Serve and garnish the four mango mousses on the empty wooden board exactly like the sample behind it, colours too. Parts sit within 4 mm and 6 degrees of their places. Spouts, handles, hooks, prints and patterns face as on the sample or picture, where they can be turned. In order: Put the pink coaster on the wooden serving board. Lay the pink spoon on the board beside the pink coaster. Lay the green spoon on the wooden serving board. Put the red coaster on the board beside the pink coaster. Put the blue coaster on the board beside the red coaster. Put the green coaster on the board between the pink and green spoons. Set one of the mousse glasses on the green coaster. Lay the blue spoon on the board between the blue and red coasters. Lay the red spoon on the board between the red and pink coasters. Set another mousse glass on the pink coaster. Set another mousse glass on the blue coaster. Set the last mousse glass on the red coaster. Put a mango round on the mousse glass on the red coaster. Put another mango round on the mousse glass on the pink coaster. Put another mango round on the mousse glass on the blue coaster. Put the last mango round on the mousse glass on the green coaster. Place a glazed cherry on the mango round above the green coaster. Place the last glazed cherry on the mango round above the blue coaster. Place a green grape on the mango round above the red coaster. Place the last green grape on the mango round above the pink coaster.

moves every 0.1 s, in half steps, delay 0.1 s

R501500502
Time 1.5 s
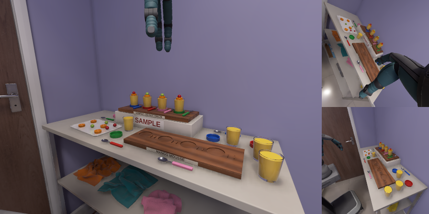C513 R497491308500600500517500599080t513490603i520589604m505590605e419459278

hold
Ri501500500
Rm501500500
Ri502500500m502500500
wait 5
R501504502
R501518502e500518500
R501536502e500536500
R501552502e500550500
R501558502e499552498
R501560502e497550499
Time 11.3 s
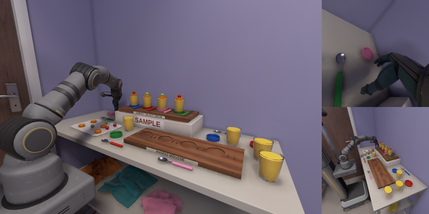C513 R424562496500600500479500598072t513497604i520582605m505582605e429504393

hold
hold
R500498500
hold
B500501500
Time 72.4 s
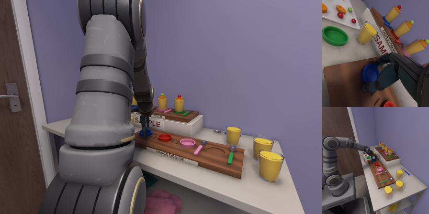C513 R481566409501600500504500600057t513503605i520573605m506573605e480482314

R488454489t500494500m500509500
R463436473500494500500
R435430461500488500500
R406442461500480500500
R388462478500476500500
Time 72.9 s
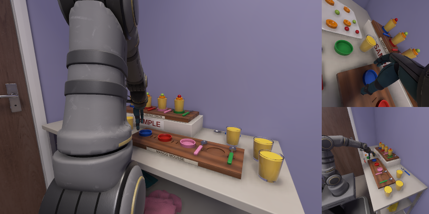C513 R473555404501600500499500600073t513496605i520581605m506582605e478480306

R385488511498472501500
R392510543499474503500
R412538563499478503500e483524584
R434560566501484502500
R464564549
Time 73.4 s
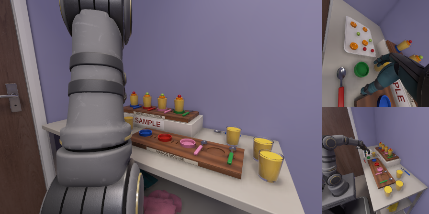C513 R450555410500600499480501598073t513496605i520581605m506582605e475481311

R484554527502496499500
R497532510
R501514502
hold
hold
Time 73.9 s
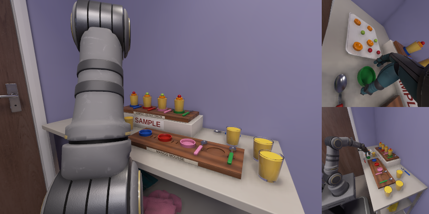C513 R446564415501600500478500597073t513496605i520581605m506582605e473485321

hold
R504506501501500502500t500502500i500499500m500498500
R504514501t500505501i499498500
R504524501t500502500i500499500
R503526501t500505500i500498500m500498500
R503522501t500499500i500501500m500499500
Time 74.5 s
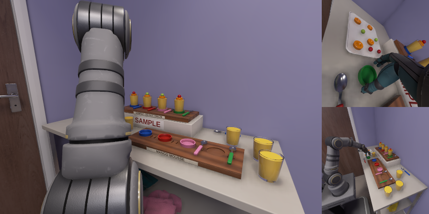C513 R446566415500600500478500597068t513499605i520580605m506581605e473486322

R503516501i500501500
R502508499i500501500
hold
hold
hold
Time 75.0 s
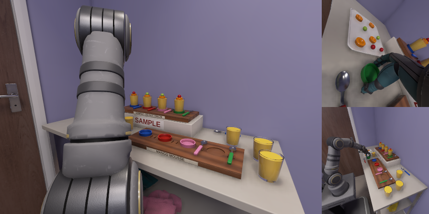C513 R446570415500600500478500597069t513498605i520580605m506580605e473486323

Rt500504500i500495500m500495500
Rt500509500
Rm500495500
Rt500502499i500496500m500495500
Rt500502499i500495500
Rt500503500i500497500
R502498499t501516499i499493500m500492499
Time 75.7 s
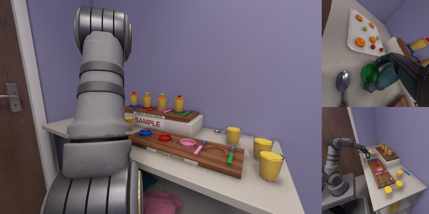C513 R446570415500600500478500597055t513505604i520573605m506573605e473486323

R502492499t501524497i499489499m500488498
R503474497t501519498i499491500m500490498
R507450491t500516499
R522426471500504500500t500511499i500494500m500493499
R538414451498508501500t500508500i500496500m500495500
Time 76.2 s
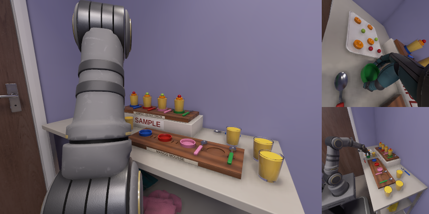C513 R447565415500600500478500597051t513508605i520572606m506572605e473485321

R557422429498516501500t500506500i500497500m500496500
R572440415498522501500t500505500i499498500
R586464406500528500500
R593482403500532500500t500507500i499497500
R599496408500536500500t500508500
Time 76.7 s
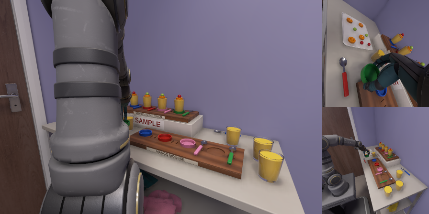C513 R461551397500600500492500600053t513506605i520572606m506572605e476479301

R603502415498540501500i500496500
R610506421498542501500t501509500
R614508428497544499500m500495500
R619510435497544499500
R622508442497544499500
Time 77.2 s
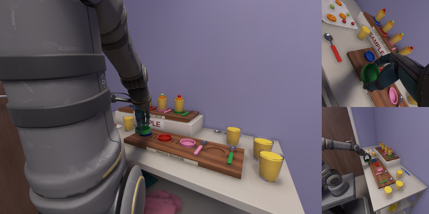C513 R484551379499600501523500597052t513507605i520572606m506572606e475479280

R627508451498544501500
R630508458497544499500
R632510466499542498500t500508500m500495499
R633510474499540498500
R636512482500536500500
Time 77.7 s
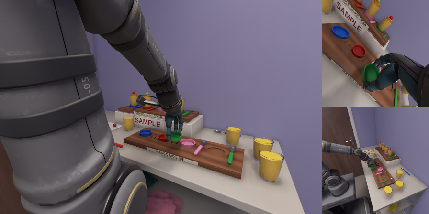C513 R512553369499600500554500584052t513506605i520572606m506572606e473480277

R636514490500534500500
R632522496499530498500
R621528500499526498500
R594534503499516498500
R565534503499510498500t500509499
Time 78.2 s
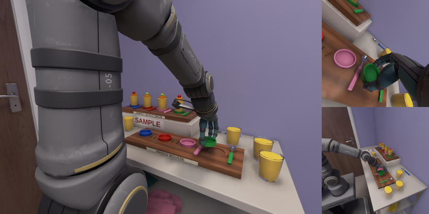C513 R540558367499600500572501570052t513506605i520571606m505571605e479478290

R532524501
hold
Rt499508500m500496499
Rt499506500i499498500
Rt499505500m500497500
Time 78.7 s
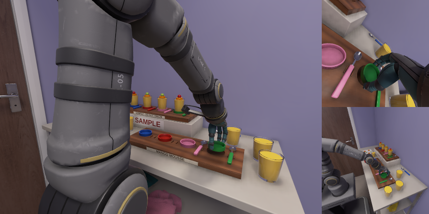C513 R546562368500600500574500568052t513506604i520571606m505572605e482478296

Rt500505500i500499500
hold
hold
Ri500498500
hold
R501500502t501505500
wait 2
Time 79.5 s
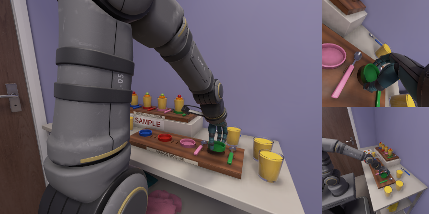C513 R546562368500600500574500568053t512506604i520572606m505572606e482478296

hold
R501506504
R504512505502498499500
R504518505
R503520501
R501518502
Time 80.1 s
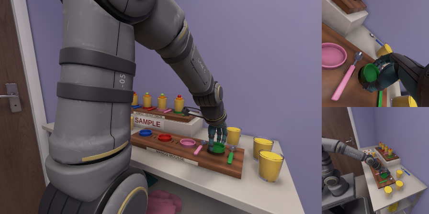C513 R546563369500600500573500568053t513506604i520572606m505572606e483478298

R501514502
hold
hold
hold
R502500499499500503500t500503500i500499500m500498500
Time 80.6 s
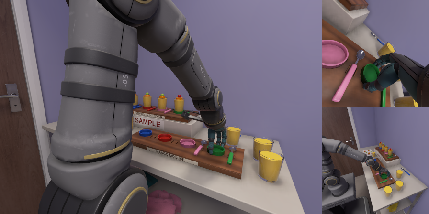C513 R546566369500600501573499568053t513506604i520572606m505572606e484479299

Rt499500500i500499500m500499500
Rt500499500i500501500m500501500
Rt500498500i500502500m500502500
Rt500498500i500503500m500503500
R501494502t500497500i500504500m500504500
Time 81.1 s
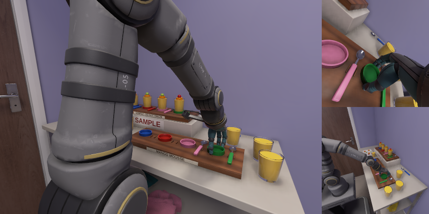C513 R546566369499600500573500568056t513504604i520573606m506573605e484479299

R503474503t500493500i500508500m500510500
R506448506500502500500t500494500i500506500
R521422516500510500500m500505500
R536410530500518500500t500499500
R552424545500530500500
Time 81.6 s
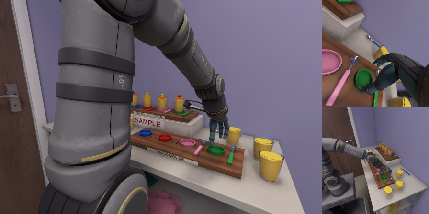C513 R548556370499600500575500566071t513497604i521580606m506582606e483478297

R561448553500538500500
R565474558499544498500
R568490559499546498500
R570502560499546498500
R570508560500542500500
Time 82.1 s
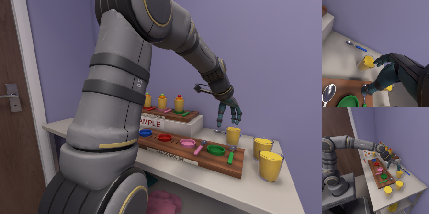C513 R562547382499600500592501540071t513497604i521580606m506582606e489481310

R558516550500530500500
R540522535500518500500
R521518516
hold
R503502501501500497500
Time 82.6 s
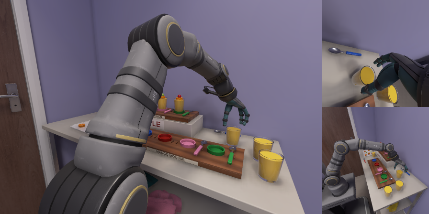C513 R572551391499600499598502522071t513497604i521580606m506582606e496490325

hold
hold
hold
R502504499t500501500i499501500
R502510499t500507501i499498500m500497500
R500520500t500503500i500499500m500499500
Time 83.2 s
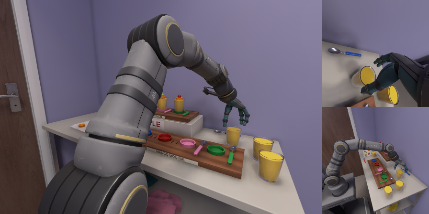C513 R572551391500600500597500522071t513498604i520581606m506582606e496490325

R500526500t500505501m500498500
R500528500t500511500i500495500m500495499
R502528499t500501500i499500500m500499500
R500524500t500505500i500497500m500497500
R500518500t500493499i500502500m500502500
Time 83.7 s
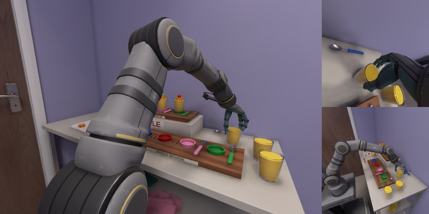C513 R572557391500600500597500522058t513506605i520577606m506578605e496491326

R500508500502500499500m500501500
hold
hold
hold
Rt500507500i500496500m500494500
Rt500512500i500490500m500489500
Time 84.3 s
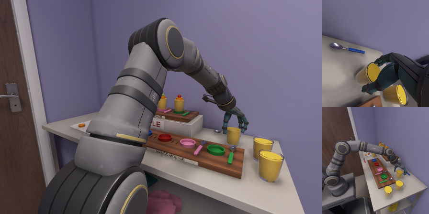C513 R572559391500600500597500522065t513500604i520579606m506579605e496491326

Rt500506500i500490500m500489500
Rt500505500i500492500m500495500
Rt500499500i500501500m500501500
Rt501510500i500499500m500497499
Rt501520498i499494499m500492498
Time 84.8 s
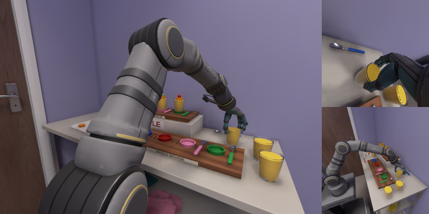C513 R572559391500600500597500522051t513507604i520570606m506571606e496491326

Rt502527495i499489498m499487497
R502496499t501524495i499488498
R499490498t501524495i499487499m500486497
R493470492500502500500t501522496i499488499
R481454483500506500500t501520497i499489500m500488498
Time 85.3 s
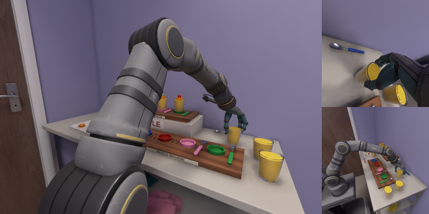C513 R572558391500600500598500522046t513511604i520570605m505570605e496491326

R465446468500518500500t501518497i499491499m500489498
R450450456500530500500t500516498i499493500m500491499
R443460448500538500500t500514498i499493499
R443470448498540501500
R443480448498540501500t500514498
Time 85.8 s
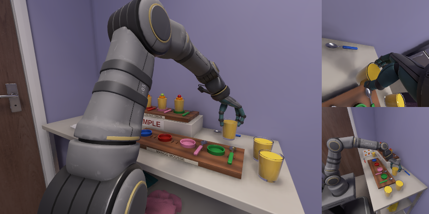C513 R562548383500600501600500504047t513510605i520570605m505570606e489485319

R444484450498540501500
R441490447500540500500
R441496447500536500500t500515498
R453506457498526501500
R468514471498514501500
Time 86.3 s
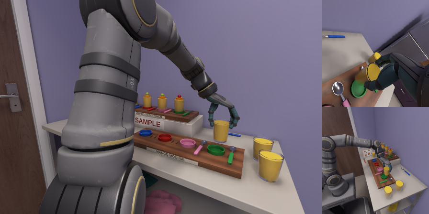C513 R549546371500600501597500475047t512510604i520569605m505570606e483481311

R484512484
R494506494
hold
hold
hold
R500506500
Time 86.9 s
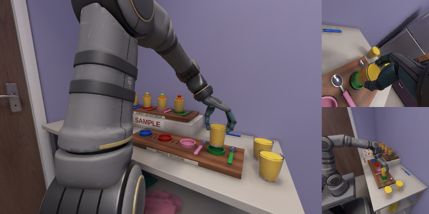C513 R546548368500600500596500471047t512510604i520569605m505570606e482480308

R498514501501502502500
R499524503
R501526502
R500524500
R502516499
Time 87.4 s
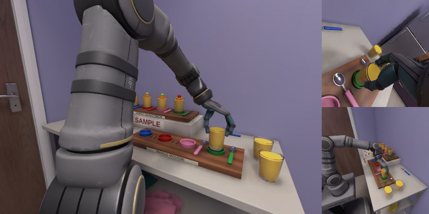C513 R546551369499600500595501470047t512510604i520569605m505570606e483481309

R502508499
hold
R500500500
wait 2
R502500499499500498500t501512499i500495500m500494499
Rt500504500i500498500m500498500
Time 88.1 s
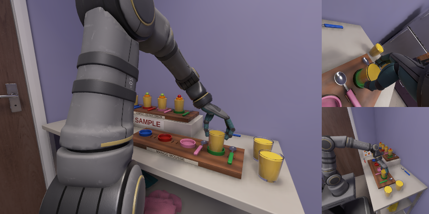C513 R546554369499600500595501470047t512510604i520569605m505570606e483481310

Rt500499500i500501500m500501500
Rt500499500i500501500m500501500
Rt500498500i500502500m500502500
R500496500t500498500i500503500m500503500
R501482502t500494500i500506500m500506500
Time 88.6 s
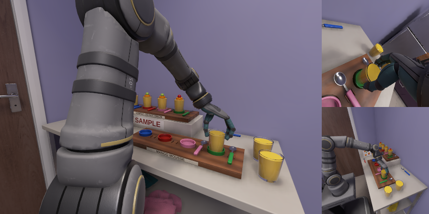C513 R546554369500600500595500470051t512507605i520571605m505572606e483481310

R503464508500498500500t500491500i500508500m500508500
R511440530500492500500t500493500
R519430555500482500500
R532454580500460500500
R545490592500438500500
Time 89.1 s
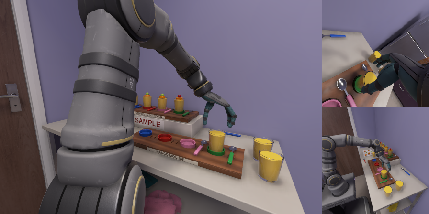C513 R548543375500600500597500477068t512499605i520579605m505580606e483481311

R557520588500422500500
R562536578500418500500
R567548563500416500500
R571556556502418499500
R575568545502424499500
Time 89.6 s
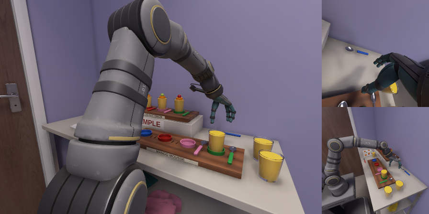C513 R560549393500600498594501535068t512499605i520579605m505580606e489485320

R573576538502434499500
R556572525502456499500
R533558514
R512534504
hold
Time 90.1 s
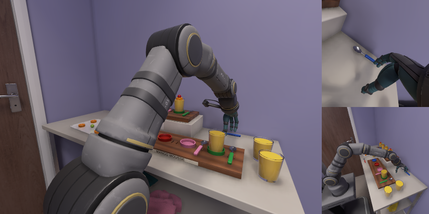C513 R572563400500600499574500567068t512499605i520579605m505580606e504493324

hold
hold
R500500500
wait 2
Rt504503501i500503499
Rt527518500i500512497m500508500
Rt546541489i501524490m500523498
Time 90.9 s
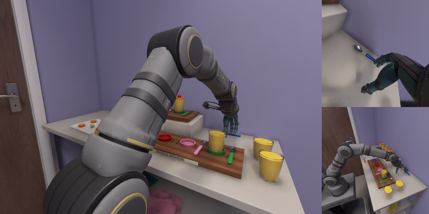C513 R573565399500600499574500567068t514500605i520581605m505580606e505494324

Rt545561473i501530485m499535491
Rt518569461i502527482m498536484
Rt491556465i501518485m498527483
Rt482533479m499515488
Rt488513493i500503497m500505495
